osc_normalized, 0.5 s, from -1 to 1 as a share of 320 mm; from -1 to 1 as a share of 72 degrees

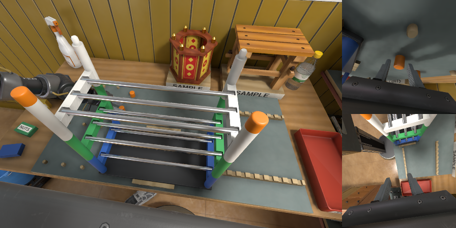R 362 -294 521, -13 13 -98, 99 8 -12, 44. L 595 342 49, 30 -52 -80, 86 51 0, 44. Base. Head 9 54. Camera 122 11 717, 58 9 -81, 15 -99 0

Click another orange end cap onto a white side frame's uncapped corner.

[0.000, 0.000, 0.000, 0.000, 0.000, 0.000, 0.19, -0.001, -0.001, -0.003, -0.001, 0.000, 0.003, 0.92, 0.000, 0.000, 0.000, 0.000, 0.000]
